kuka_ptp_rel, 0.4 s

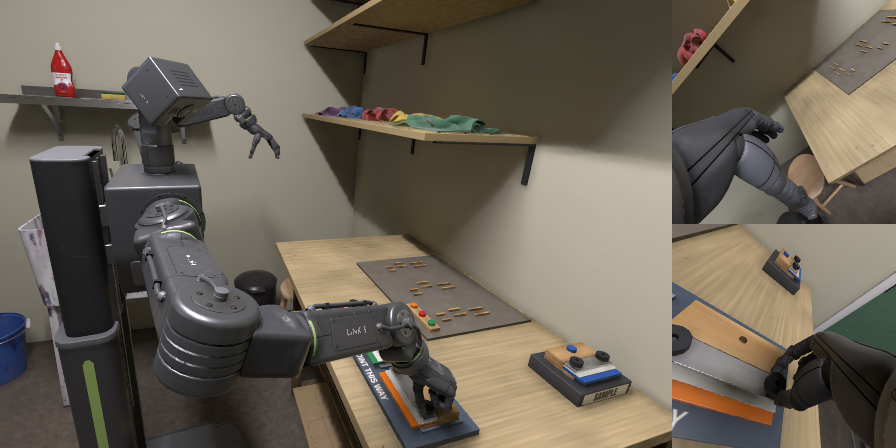R joints 103 88 -121 107 54 -48 55, 477 -474 56, 0 -1 -100, 94 -34 0, 6, tips 4 26 105, 23 51 106, 6 37 61, -8 34 54, -18 33 49. L joints 38 119 -15 108 115 -70 10, 379 448 373, 0 0 -100, -100 0 0, 81, tips 13 10 103, 18 -89 104, 3 -90 105, -11 -90 102, -24 -88 86. Torso joints 664. Base. Camera 95 -868 559, 39 87 -31, 92 -39 6

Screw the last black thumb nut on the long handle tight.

R: GRIP(0.0)
R: SET_thumb({thumb_x 2.7, thumb_y 1.2, thumb_z -2.2})
R: SET_index({index_x -2.7, index_y 0.4, index_z 0.0})
L: PTP_REL {A1 0.05, A2 0.00, A3 -0.05, A4 -0.01, A5 0.01, A6 0.00, A7 -0.03}
